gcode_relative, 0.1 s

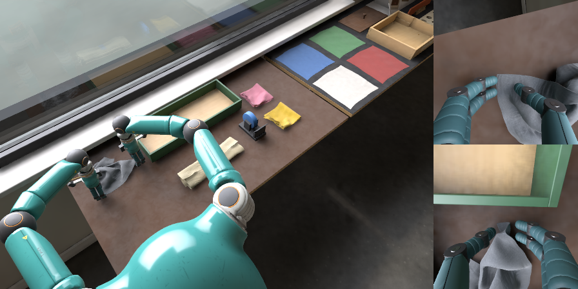R 632 -133 25, 0 1 -100, -100 -8 0, 33, tips 0 -26 146, 12 24 147, -12 24 147. L 589 63 19, -2 -1 -100, 97 -25 -2, 28, tips 0 23 145, 12 -22 146, -12 -22 146. Base. Camera -193 33 1119, 48 -36 -80, -62 -78 -2

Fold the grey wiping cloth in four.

T2 G91 G1 X-1.3 Y0.3 Z-0.3 A0.0 B0.0 C0.0 S27.3
